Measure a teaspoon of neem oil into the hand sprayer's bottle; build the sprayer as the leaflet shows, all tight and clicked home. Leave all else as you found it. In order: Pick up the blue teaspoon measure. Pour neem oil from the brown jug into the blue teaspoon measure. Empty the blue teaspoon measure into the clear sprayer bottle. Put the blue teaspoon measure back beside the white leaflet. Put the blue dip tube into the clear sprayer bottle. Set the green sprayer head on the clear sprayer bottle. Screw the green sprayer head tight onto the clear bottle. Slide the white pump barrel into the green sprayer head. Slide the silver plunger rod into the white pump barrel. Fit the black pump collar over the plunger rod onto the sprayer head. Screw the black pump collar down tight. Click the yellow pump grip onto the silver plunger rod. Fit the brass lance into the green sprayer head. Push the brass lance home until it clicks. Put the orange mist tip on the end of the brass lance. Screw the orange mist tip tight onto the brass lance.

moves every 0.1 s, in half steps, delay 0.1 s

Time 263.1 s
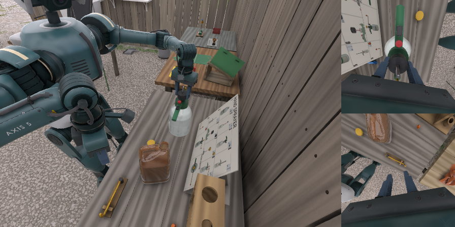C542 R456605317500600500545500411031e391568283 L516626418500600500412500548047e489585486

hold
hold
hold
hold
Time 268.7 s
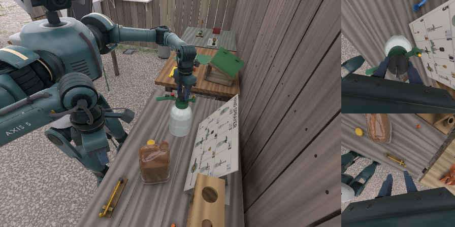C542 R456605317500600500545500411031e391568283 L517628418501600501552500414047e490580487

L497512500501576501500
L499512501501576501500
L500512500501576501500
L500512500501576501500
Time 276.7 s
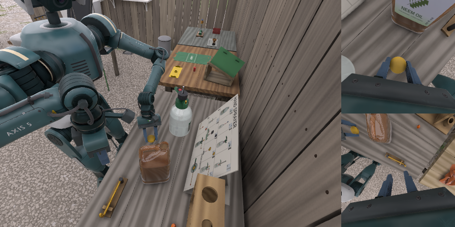C542 R456605317500600500545500411031e391568283 L480672387512591461404499470040e485604480

L530372517500488500500
L541370524500486500500
L549372526501484501500
L558376532501484501500
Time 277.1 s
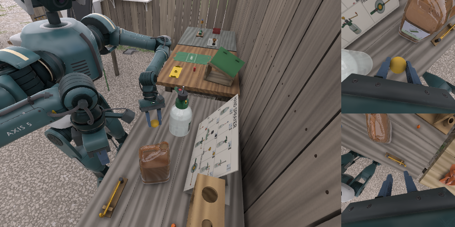C542 R456605317500600500545500411031e391568283 L486646391515591462407500462040e489590485

L564382534501484499500
L572388540501484499500
L578398542500486500500
L581414545500486500500
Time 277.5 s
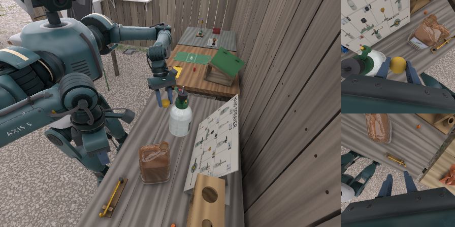C542 R456605317500600500545500411031e391568283 L499621398520591465413500451040e489577492

L580432544500486500500
L572456540500488500500
L559478533500492500500
L545494525501494499500
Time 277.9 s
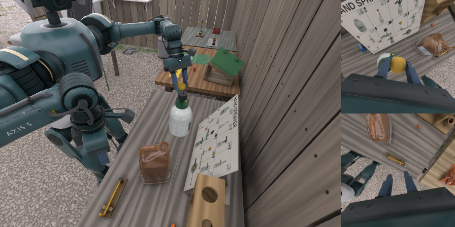C542 R456605317500600500545500411031e391568283 L515606407522591466417499444040e487571497

L529502516501496499500
L513506507
L504504501500498500500
hold
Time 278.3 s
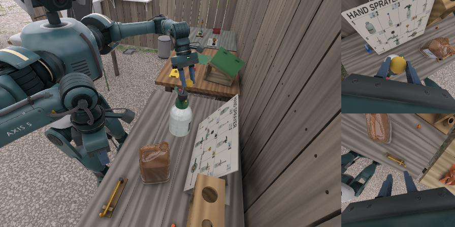C542 R456605317500600500545500411031e391568283 L522606411524592468419500441040e487571499

hold
hold
hold
hold
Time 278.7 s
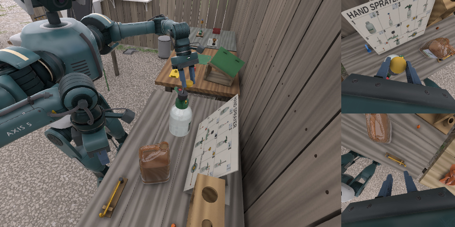C542 R456605317500600500545500411031e391568283 L522606411524592468420500441040e487571498

hold
hold
hold
hold
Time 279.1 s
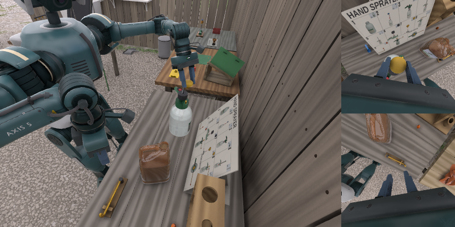C542 R456605317500600500545500411031e391568283 L522606411524592468420500441040e487571498

hold
hold
hold
hold
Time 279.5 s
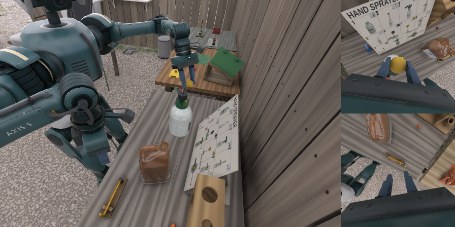C542 R456605317500600500545500411031e391568283 L522606411524592468420500441040e487571498

hold
hold
hold
hold
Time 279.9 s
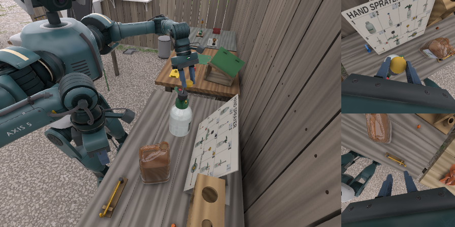C542 R456605317500600500545500411031e391568283 L522606411524592468420500441040e487571498

hold
hold
hold
hold
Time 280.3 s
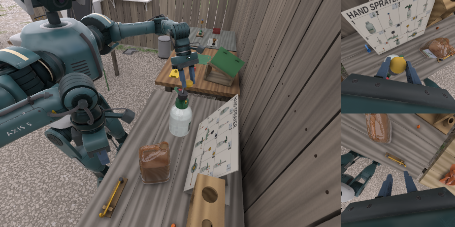C542 R456605317500600500545500411031e391568283 L522606411524592468420500441040e487571498

hold
hold
hold
hold
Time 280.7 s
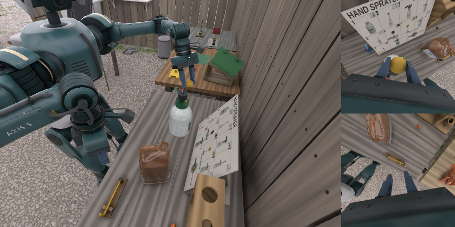C542 R456605317500600500545500411031e391568283 L522606411524592468420500441040e487571498

hold
hold
hold
hold
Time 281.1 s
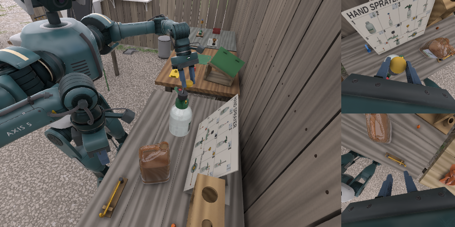C542 R456605317500600500545500411031e391568283 L522606411524592468420500441040e487571498

hold
hold
hold
hold
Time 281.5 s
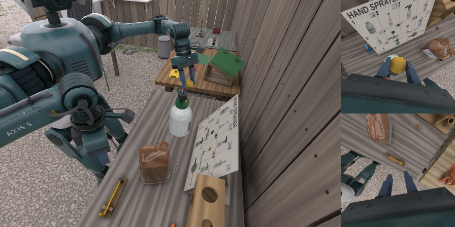C542 R456605317500600500545500411031e391568283 L522606411524592468420500441040e487571498

hold
hold
hold
hold
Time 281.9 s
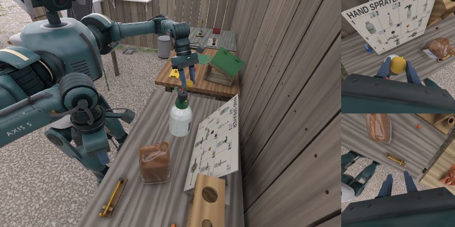C542 R456605317500600500545500411031e391568283 L522606411524592468420500441040e487571498

hold
hold
hold
hold
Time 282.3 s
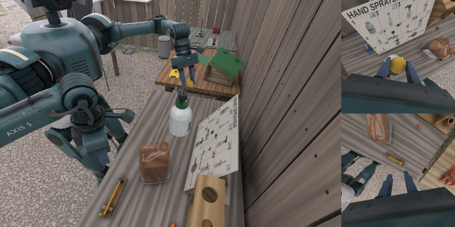C542 R456605317500600500545500411031e391568283 L522606411524592468420500441040e487571498

L496500507
L489500515499500499500
L484500523
L481502526
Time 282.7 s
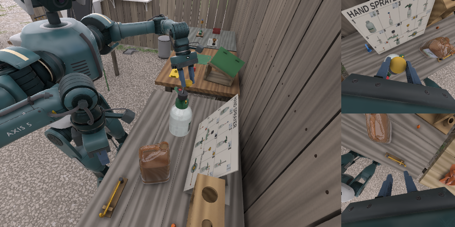C542 R456605317500600500545500411031e391568283 L521606412524591467420500441040e486571500

L485506519
L492508512
hold
hold
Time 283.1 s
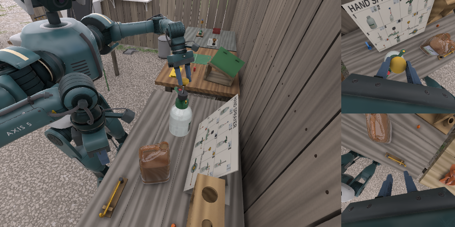C542 R456605317500600500545500411031e391568283 L518607416524591467420500441040e484572505

hold
hold
hold
L500504500
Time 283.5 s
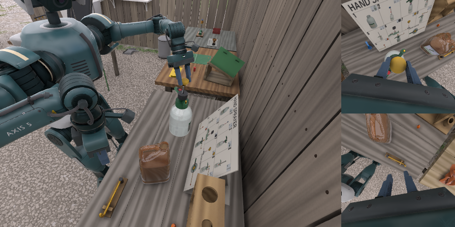C542 R456605317500600500545500411031e391568283 L518607417524591467420500441040e484572505

L500510500
L500514500
L500512500
L500510500
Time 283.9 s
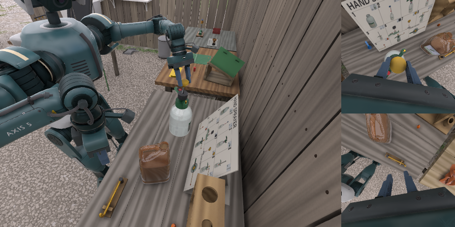C542 R456605317500600500545500411031e391568283 L518609417524591467420500441040e484572505

L500512500
L500500500
hold
hold
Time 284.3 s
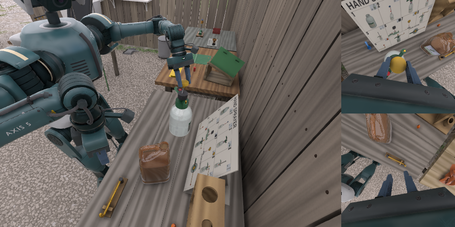C542 R456605317500600500545500411031e391568283 L518609417525591467420500441040e484573505

hold
hold
hold
hold
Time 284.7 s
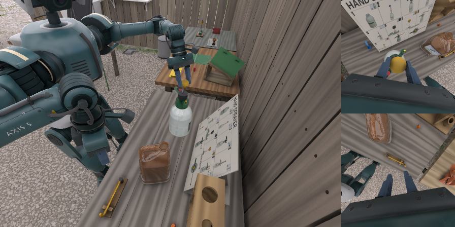C542 R456605317500600500545500411031e391568283 L518609417524591467420500441040e484573505

hold
L501502501
hold
L500504500
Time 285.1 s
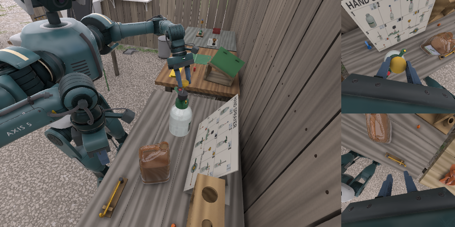C542 R456605317500600500545500411031e391568283 L518609417524591467419500441040e484573505

L497504500
L496504499
L497506497
L500506494
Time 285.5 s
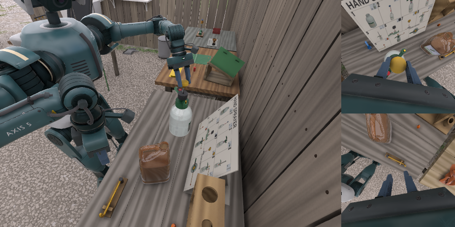C542 R456605317500600500545500411031e391568283 L518609417525591467420500441040e484573505

L501504496
L503504497
L506504500
L506504503
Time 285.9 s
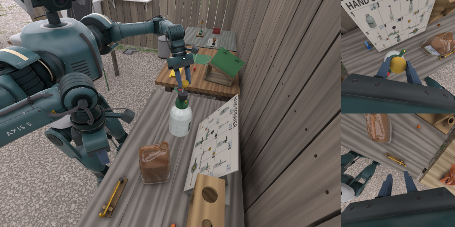C542 R456605317500600500545500411031e391568283 L518609416525591467420500441040e484573505

L503502506
L500504506
L496504504
L494506500
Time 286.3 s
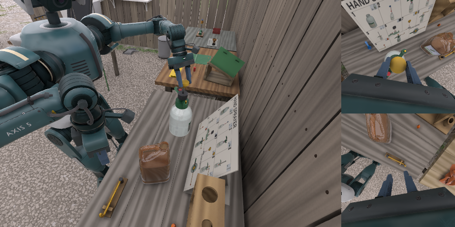C542 R456605317500600500545500411031e391568283 L519609417524591467419500441040e484573505

L496506499
L500506497
L503506497
hold
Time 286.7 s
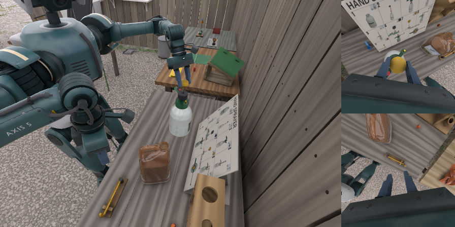C542 R456605317500600500545500411031e391568283 L518609417525591467420500441040e484573505

hold
hold
hold
L501500499
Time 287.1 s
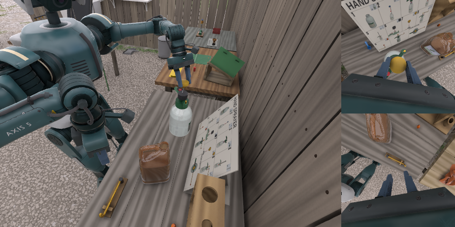C542 R456605317500600500545500411031e391568283 L518609416525591467420500441040e484573505

L501498499
L505492491
L511486485
L516488480
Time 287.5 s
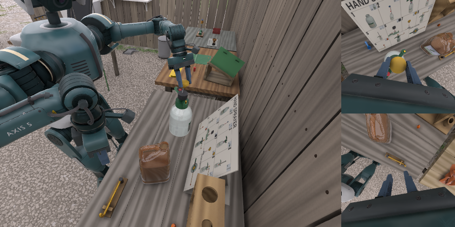C542 R456605317500600500545500411031e391568283 L519609416524591467420500441040e485573504

L517492475
L516494480
L511496485
L505500494
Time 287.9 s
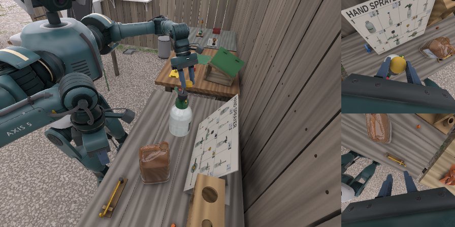C542 R456605317500600500545500411031e391568283 L522607411524591467419500441040e487571499

hold
hold
L500500500
hold
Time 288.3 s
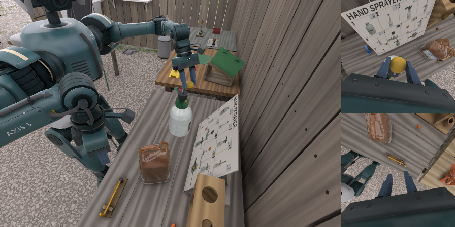C542 R456605317500600500545500411031e391568283 L523607410524591467420500441040e487571498

hold
hold
L495500506
L489498515501500501500
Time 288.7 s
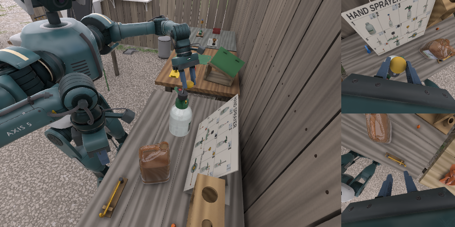C542 R456605317500600500545500411031e391568283 L523607410524591467420500441040e487571498

L483500525
L480502528
L485506522
L492506512
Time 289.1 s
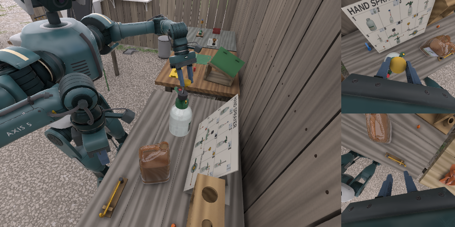C542 R456605317500600500545500411031e391568283 L520607415524592468420500441040e485572502

L496504504
hold
hold
hold
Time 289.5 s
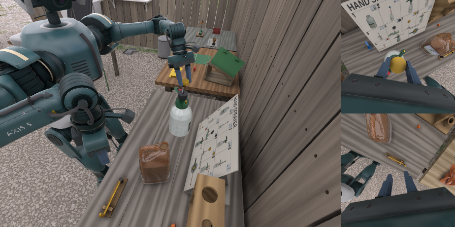C542 R456605317500600500545500411031e391568283 L518608416524592468420500441040e484572504

hold
hold
L500504500
L500510500
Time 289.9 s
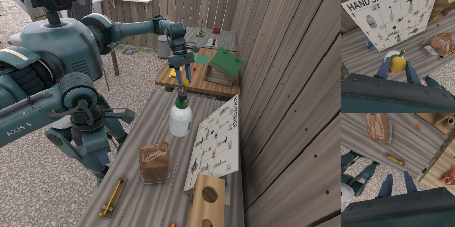C542 R456605317500600500545500411031e391568283 L518608416524592468420500441040e484572504

L500512500
L500512500
L500512500
L500500500
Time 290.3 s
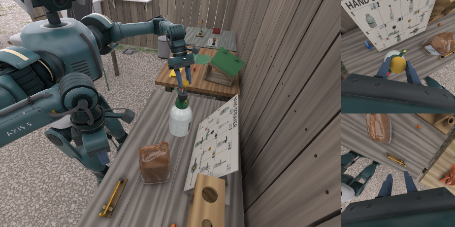C542 R456605317500600500545500411031e391568283 L518609416524591468420500441040e484573504

hold
hold
hold
hold
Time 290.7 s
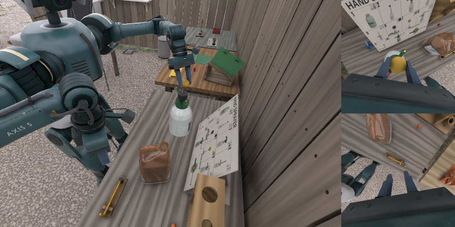C542 R456605317500600500545500411031e391568283 L519609416524592468420500441040e484573504

hold
hold
hold
hold
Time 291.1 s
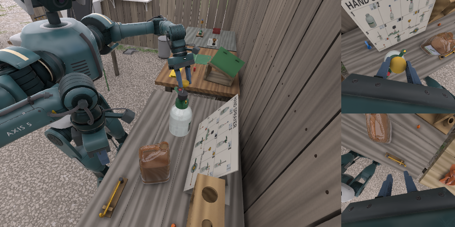C542 R456605317500600500545500411031e391568283 L518609416524592468420500441040e484573504

L501502501
hold
L500504503
L497506500
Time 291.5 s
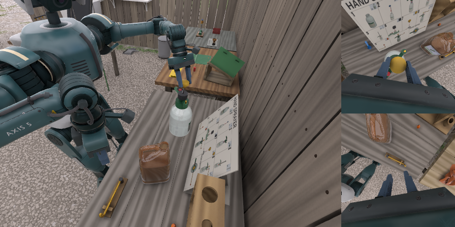C542 R456605317500600500545500411031e391568283 L519609416524592468420500441040e484573504

L497506497
hold
L501504496
L503504497
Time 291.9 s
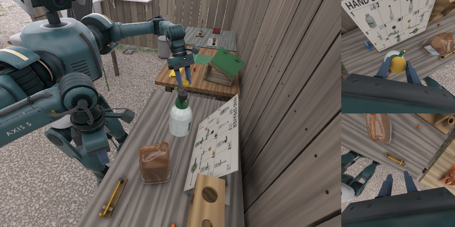C542 R456605317500600500545500411031e391568283 L518609416524591467420500441040e484573504

L504504498
L504504501
L503504503
L503504506
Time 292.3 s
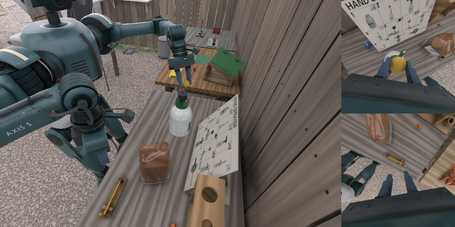C542 R456605317500600500545500411031e391568283 L519609416524592468420500441040e485573504

L500504506
L496506504
L494506500
L496506499
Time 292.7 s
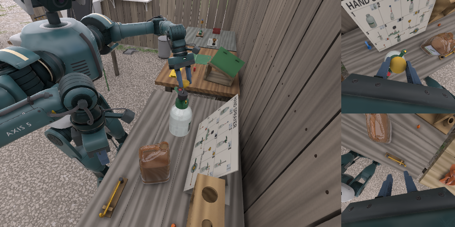C542 R456605317500600500545500411031e391568283 L519609416524591467420500441040e484573505

L500506497
L503506497
hold
hold
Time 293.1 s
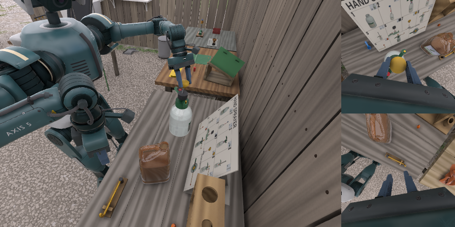C542 R456605317500600500545500411031e391568283 L519609416524591467420500441040e485573504

hold
hold
L500500500500500500500
L501498499
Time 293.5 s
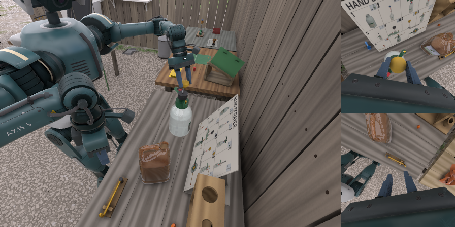C542 R456605317500600500545500411031e391568283 L519609416524591467420500441040e485573504

L505492494
L509488487
L513488480
L516490477
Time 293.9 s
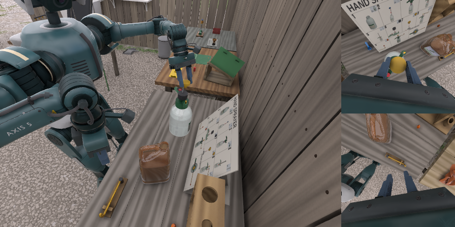C542 R456605317500600500545500411031e391568283 L520608415524591467420500441040e485573503

L512494481
L509496487499500499500
hold
hold
